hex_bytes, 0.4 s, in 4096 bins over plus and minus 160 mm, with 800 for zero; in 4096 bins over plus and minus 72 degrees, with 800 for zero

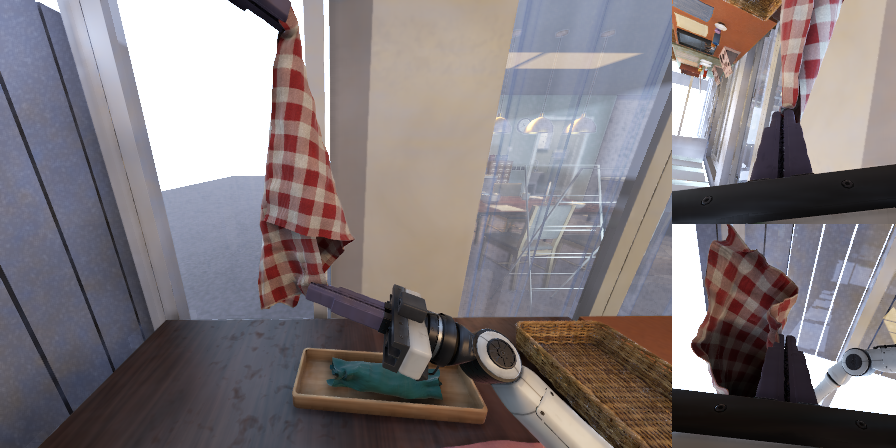R -32 207 306, -94 -25 24, -24 0 -97, 2. L -72 -168 342, 83 39 40, -53 32 78, 2. Base. Head 0 17. Camera 574, 0 30 95, 100 0 0

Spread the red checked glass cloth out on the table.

7DE80180380A802811FF181480E7FD8057FE7F7F6B800800800800800
